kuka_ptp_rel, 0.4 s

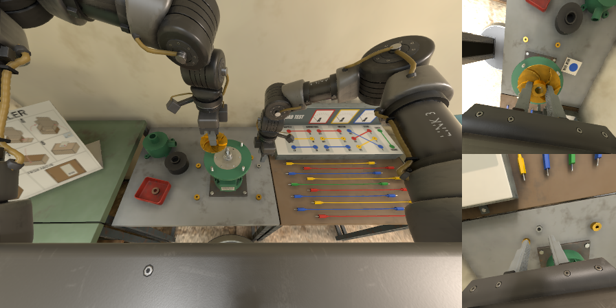R joints 98 14 -122 98 -59 4 78, 512 -139 98, 0 0 -100, -100 -7 0, 38. L joints 121 8 -107 112 -67 24 105, 440 54 304, 0 0 -100, 100 1 0, 27. Torso joints 722. Base. Head 0 55. Camera 123 0 667, 57 0 -82, 0 -100 0

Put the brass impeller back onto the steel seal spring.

R: PTP_REL {A1 -5.50, A2 -1.46, A3 -2.11, A4 -4.66, A5 2.96, A6 -3.11, A7 -2.55}
L: PTP_REL {A1 -3.07, A2 -5.53, A3 -0.76, A4 -4.51, A5 0.94, A6 -2.12, A7 1.00}
L: GRIP(0.0)
